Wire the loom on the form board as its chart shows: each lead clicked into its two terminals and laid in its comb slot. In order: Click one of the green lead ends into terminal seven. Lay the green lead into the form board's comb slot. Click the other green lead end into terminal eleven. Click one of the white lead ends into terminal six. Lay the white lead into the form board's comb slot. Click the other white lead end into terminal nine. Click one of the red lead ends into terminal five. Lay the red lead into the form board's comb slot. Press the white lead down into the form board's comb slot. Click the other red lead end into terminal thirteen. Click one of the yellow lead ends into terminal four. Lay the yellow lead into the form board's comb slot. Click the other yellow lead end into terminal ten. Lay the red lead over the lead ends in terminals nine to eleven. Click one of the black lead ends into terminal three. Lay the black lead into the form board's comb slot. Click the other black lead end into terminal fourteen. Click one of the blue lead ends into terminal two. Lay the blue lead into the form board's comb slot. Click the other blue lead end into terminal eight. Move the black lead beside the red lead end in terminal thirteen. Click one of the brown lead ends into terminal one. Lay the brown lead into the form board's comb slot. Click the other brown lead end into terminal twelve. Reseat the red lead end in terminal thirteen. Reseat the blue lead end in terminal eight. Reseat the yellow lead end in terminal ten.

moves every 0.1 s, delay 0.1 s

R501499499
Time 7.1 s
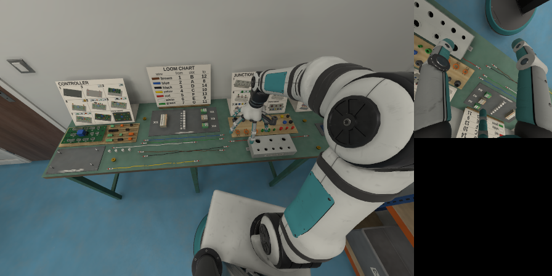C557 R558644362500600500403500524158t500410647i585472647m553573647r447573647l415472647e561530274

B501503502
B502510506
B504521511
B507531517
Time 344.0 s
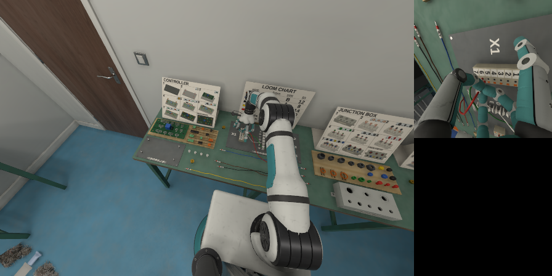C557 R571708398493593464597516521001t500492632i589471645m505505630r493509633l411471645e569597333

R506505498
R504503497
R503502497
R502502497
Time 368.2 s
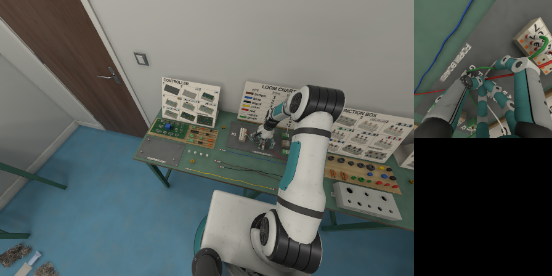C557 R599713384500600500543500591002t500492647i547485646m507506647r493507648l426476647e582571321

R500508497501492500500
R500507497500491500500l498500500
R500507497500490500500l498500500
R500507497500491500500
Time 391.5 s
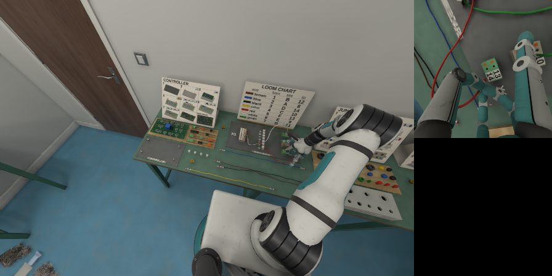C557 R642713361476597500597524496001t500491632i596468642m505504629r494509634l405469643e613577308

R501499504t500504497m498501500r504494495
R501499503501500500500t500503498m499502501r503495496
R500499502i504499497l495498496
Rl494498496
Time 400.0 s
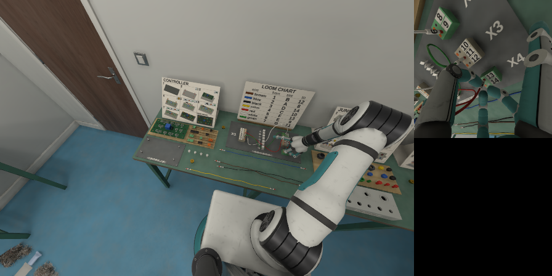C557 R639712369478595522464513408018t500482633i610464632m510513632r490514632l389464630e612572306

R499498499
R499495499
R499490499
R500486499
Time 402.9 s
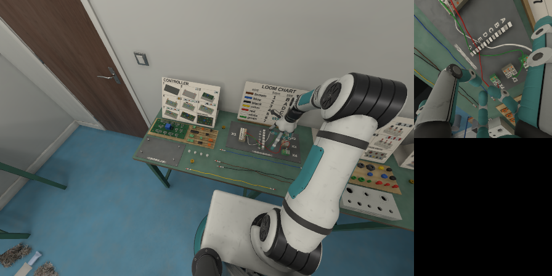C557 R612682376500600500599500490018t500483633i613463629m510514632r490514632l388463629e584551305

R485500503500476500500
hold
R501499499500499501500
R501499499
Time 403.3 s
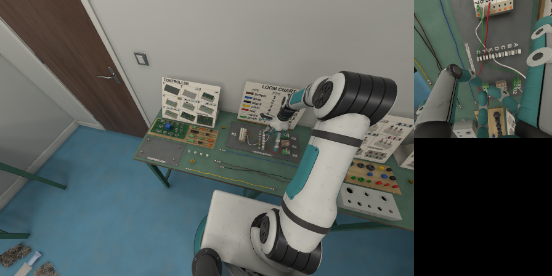C557 R606682378501600500598499519018t500483633i613463629m510514632r490514632l388463629e582551306

hold
hold
hold
R501499498
hold
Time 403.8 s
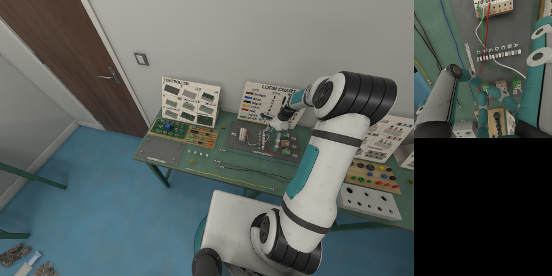C557 R607682377500600500598500519018t500483633i613463629m510514632r490514632l388463629e582551306

hold
hold
R479502491500498500500
R458505484500495500500
R448505481500491500500
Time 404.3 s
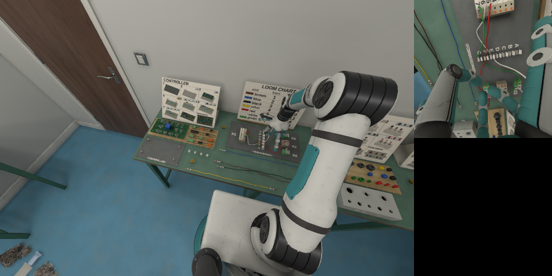C557 R598684374500600500597500522018t500483633i613463629m510514632r490514632l388463629e578549304

R448505481500487500500
R449505481500485500500
R450506480500485500500
R450506480500485501500
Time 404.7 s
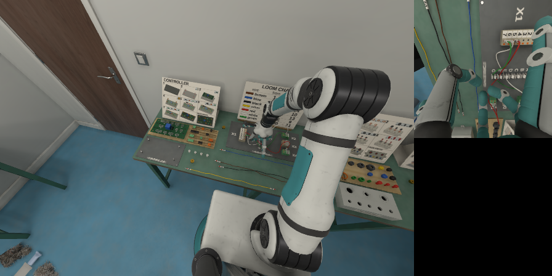C557 R579686367501600500592499539018t500483633i613463629m510514632r490514632l388463629e568545302

R450505481500485501500
R450505481500485501500
R450506481500485501500
R450505481500485501500
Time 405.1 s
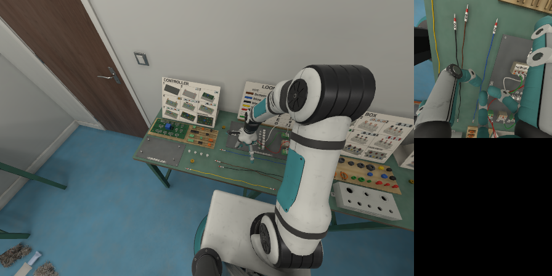C557 R554689358501600500579500561018t500483633i613463629m510514632r490514632l388463629e558543300

R450505481500486500500
R450505480500486500500
R450505481500485501500
R450505481500485501500
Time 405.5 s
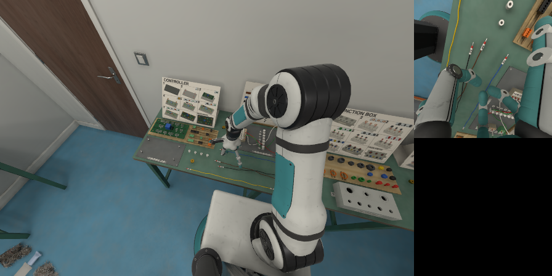C557 R532692350501600500564499577018t500483633i613463629m510514632r490514632l388463629e547543298

R451506480500485501500
R451508481500485501500
R452510482500485501500
R457515483499486501500
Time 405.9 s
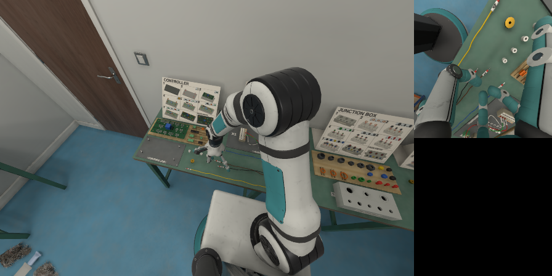C557 R513695343501600501547499588018t500483633i613463629m510514632r490514632l388463629e536545296

R462520485500487501500
R467525487500488501500
R471527489500489501500
R480526491500491501500
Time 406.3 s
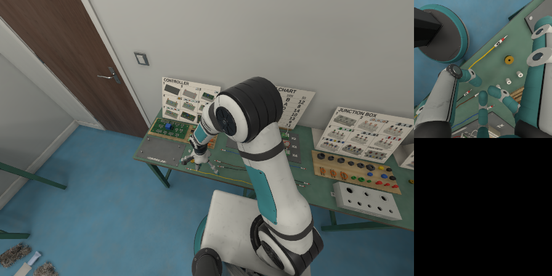C557 R497704337501600500530500595018t500483633i613463629m510514632r490514632l388463629e524553299

R487522494500494501500
R494513497
hold
hold
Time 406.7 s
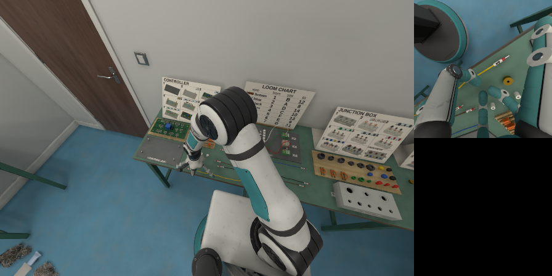C557 R492713335500600500523500597018t500483633i613463629m510514632r490514632l388463629e520558300

hold
hold
R491506501
R481512503
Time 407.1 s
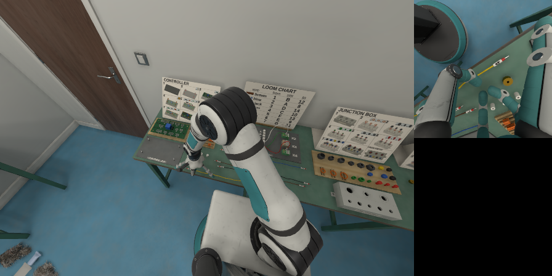C557 R491713336500600500523500597018t500483633i613463629m510514632r490514632l388463629e519559301

R477515503500501500500
R480514503
R486512502
R493510501
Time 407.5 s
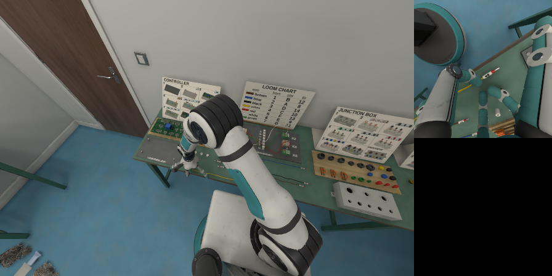C557 R483719337500600500524500597018t500483633i613463629m510514632r490514632l388463629e513566303

R497509500
R500509499
R500507499
R501504499
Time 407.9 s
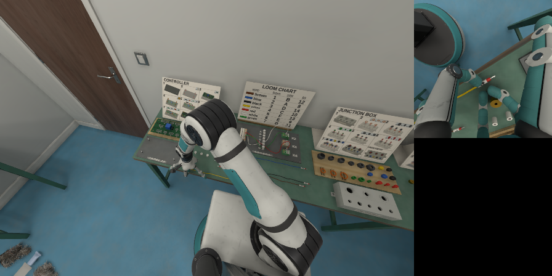C557 R481724337500600500524500597018t500483633i613463629m510514632r490514632l388463629e512570304

R501502499
R501502499
hold
R500500499
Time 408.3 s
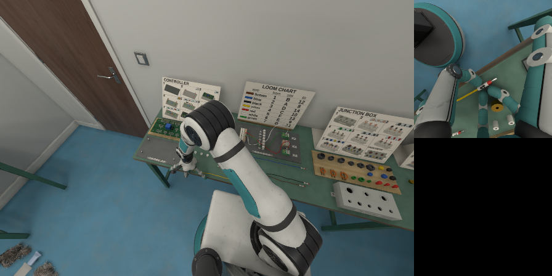C557 R481725338500600500524500597018t500483633i613463629m510514632r490514632l388463629e511570304

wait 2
Rt500501500m499499500r501499500
Rt500505500m497496500r502496500
hold
Rt500505500m497496500r503496500
Rt500505500m497496500r503496500
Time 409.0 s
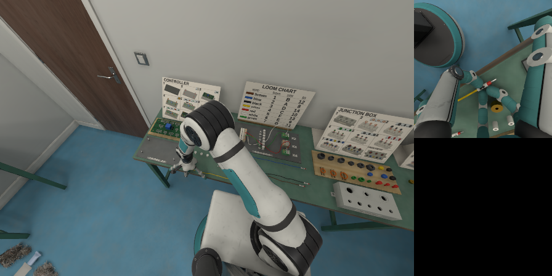C557 R481725338500600500524500597009t500489632i613463629m507510632r492510632l388463629e511571304

Rt500505500m497496500r503496500
Rt500501500m500499500r501500500
R501500499t500501498i498500501m499498498r502499498l500501501
R501497499t500503496i494502505m498497496r502497496l503501503
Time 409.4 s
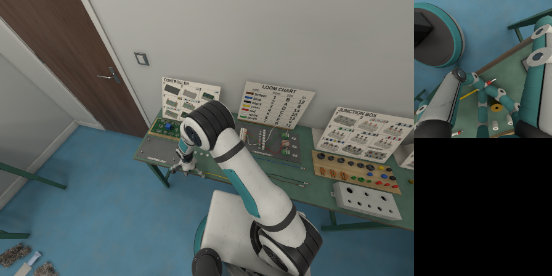C557 R481725338500600500524500597006t500490633i613463629m507509633r493509633l388463629e511570304

R501493499t500503497i494502505r502498497l506502505
R501489499i494502505m497497498r502497498l506502505
R501487499500501500500t500503499i494502505l506502505
R502480499500503500500i494502504l506502505
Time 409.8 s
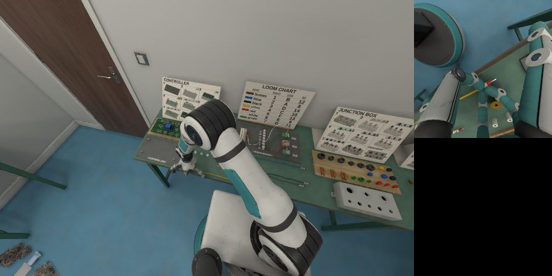C557 R481721338500600500524500597005t500491632i605466635m507508633r493509633l394465634e512568303

R503471500500505500500i494502504l506502505
R503463500500508499500i494502504m498497497l506502504
R504458500499512499500i495502503l506502504
R503455501499514499500i495502503
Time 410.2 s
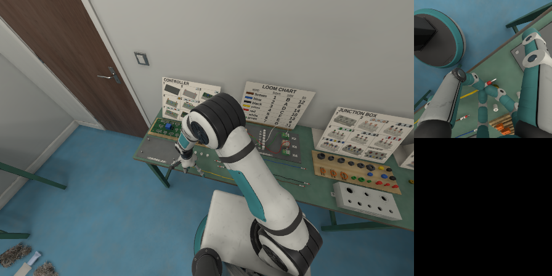C557 R482709338501600500533500594005t500491632i599468640m507509633r493509633l400467639e518557298

R504454501499514499500i496501503l504502503
R506455502499515499500
R510456504499516499500
R519461509499518499500l500500499
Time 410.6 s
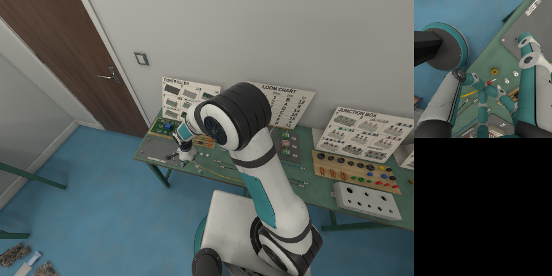C557 R484690339501600499553501585005t500491632i595469643m507509633r493509633l404469642e526546291

R528467513499519499500
R538478519499520500500m497497497r503497497l501500500
R545488523499520500500
R549496524499519499500
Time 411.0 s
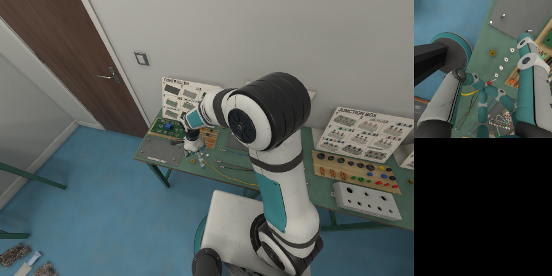C557 R497678346501600497575502566005t500491632i594469643m507509633r493509633l405469642e536541290

R549500524499517499500
R549502524499517499500
R550501524499517499500
R550501524499517499500
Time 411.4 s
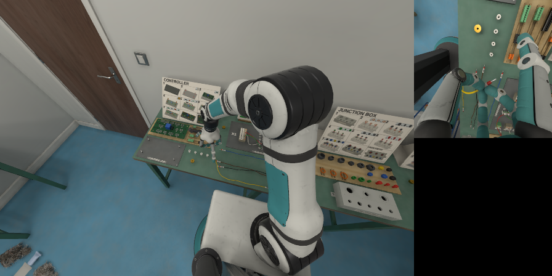C557 R521678358500600494591502541005t500491632i594469643m507509633r493509633l406470643e545542295

R550501524500518499500
R549504524500518500500
R547508523499518500500
R543516520499518500500
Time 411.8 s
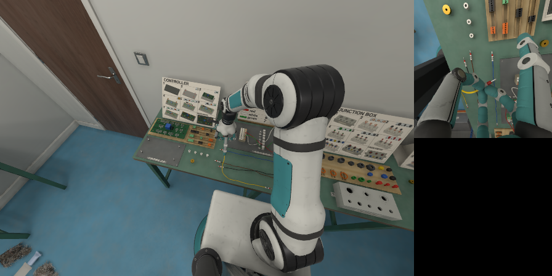C557 R539680368498600493598503518005t500491632i594469643m507509633r493509633l406470643e554546303

R537524518500518499500
R529530514500517499500
R523535510500516500500
R519538508500515500500
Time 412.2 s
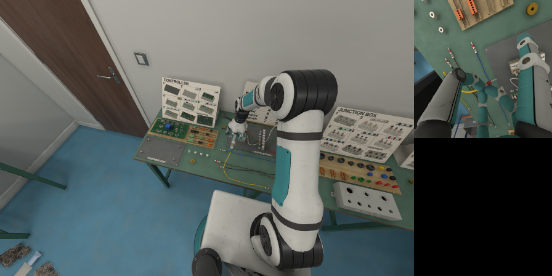C557 R553691376497600492600503492005t500491632i594469643m507509633r493509633l406470643e559555313

R517539507500514500500
R516540507500514500500t500502499m497496496l501500500
R515539506500513501500
R512534504500510501500
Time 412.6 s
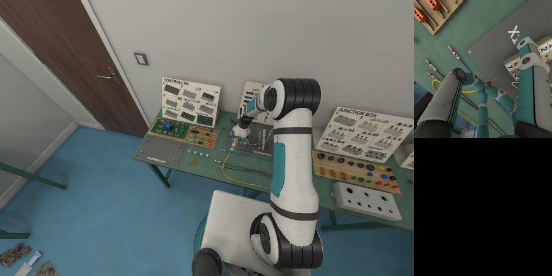C557 R561711380494599492595503468005t500491632i594469643m507509633r493509633l407470643e564568322

R508527502500507500500
R504514500
R501504499
R500499499501500500500
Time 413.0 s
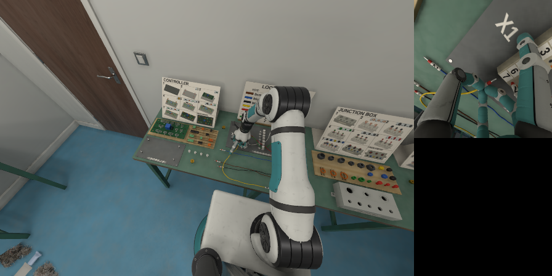C557 R563719380493599492593503462005t500491632i594469643m507509633r493509633l407470643e565574325

hold
hold
hold
hold
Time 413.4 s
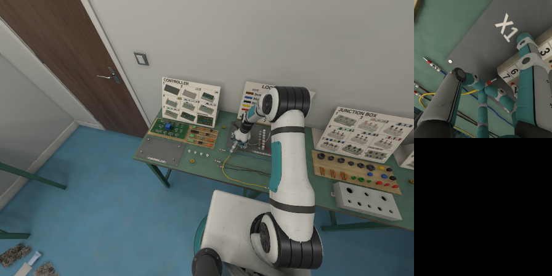C557 R562719381493599492593503462005t500491632i594469643m507509633r493509633l407470643e565574325

hold
hold
hold
hold
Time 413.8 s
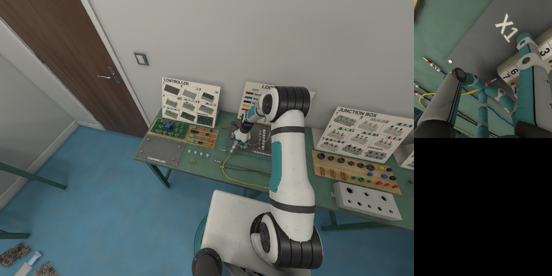C557 R562719381493599492593503462005t500491632i594469643m507509633r493509633l407470643e565574325

R504499502m496496495r503496496l499500500
R506499505t500505497m495494493r505494494
R505499505t500506496i499501500m494493493r505493494l502501501
R503499503l503501502
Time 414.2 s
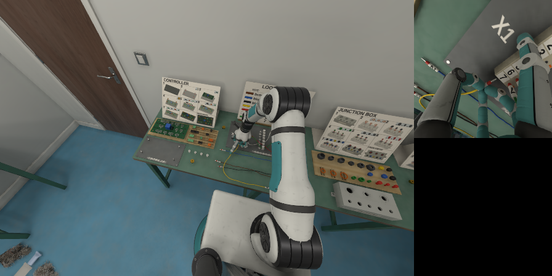C557 R564719382493599492593503462004t500491632i594469643m507509633r493509633l406470643e566575326

R502498503i498501501r506493493l504501502
R501496503500500498500i497501501m495492493
R500495504497500491500
R498493506495499485500
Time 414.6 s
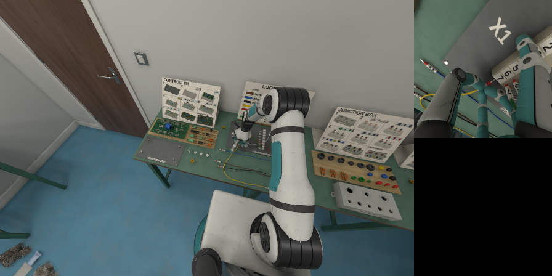C557 R564718383499599489593497463004t500492632i590471644m505509633r493509633l410471645e564576327

R497493508494499481500
R496493508494499480500t500508494i499500501m497492494r506493494
R496495509495499479500
R496496509496499480500
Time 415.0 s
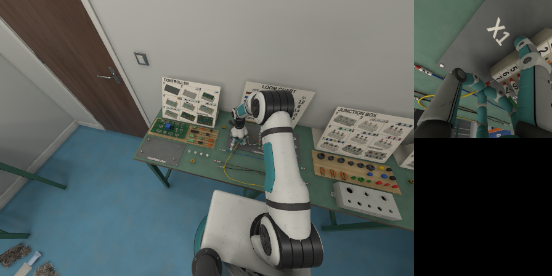C557 R563716385526594480588468465005t500492632i589471645m503511633r491508633l410471645e554582329

R497496508499499487500
R499495506
R502495504503499498500
R502495503t500507494m497496496r506496495l501500501
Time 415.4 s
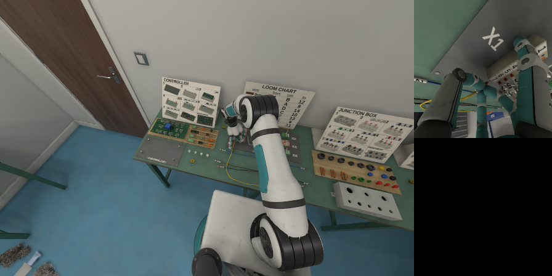C557 R563715387537591480584458466002t500492633i589471645m505506631r492507633l410471645e550585329

R502495504503499499500t500506495m498498498r505496496
R502496504503499499500
R502498504
R502499503r506495495
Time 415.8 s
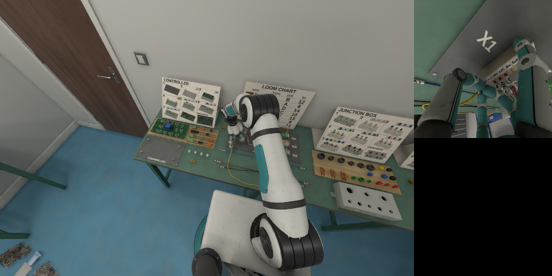C557 R563714390539591484584458466002t500492633i589471645m505505630r492508633l411471645e550584329

Rt500506495
R501499500
Rm497498498
hold
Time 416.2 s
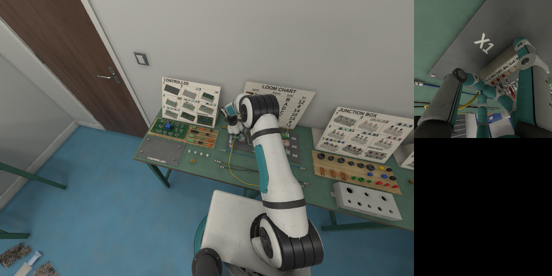C557 R564714391539591484584458466002t500492633i589471645m505505630r492509634l411471646e550584329

hold
hold
hold
Rt500507495r506494494
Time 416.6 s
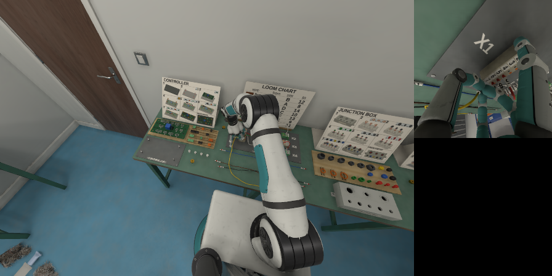C557 R564714391539591484584458466001t500492632i589471645m504505630r492509634l411471646e550584329

hold
Rr506493494
R501498497t500508494m497496497r507492493
R500496494t500508493m496496497
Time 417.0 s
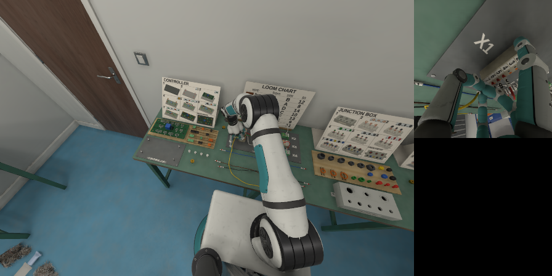C557 R564714391539591484584458466001t500493632i589471645m504505630r492509634l411471646e550584329

R499492493
R498486494500499501500m496496496
R498480498499495506500t500506495m497498498r506493494
R500478501497487515500
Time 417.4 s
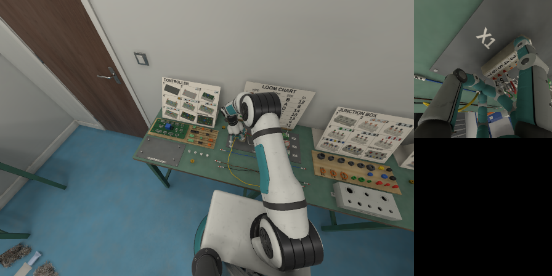C557 R563709389536592485587461469001t500493633i589471645m504504630r493509634l411471646e551578327

R504481506495481521500t500507494m497497497
R507489514493479523500t500508493m496496496r507492492
R509496521491480523500t500509493r507491492
R509499523490481522500t500509492
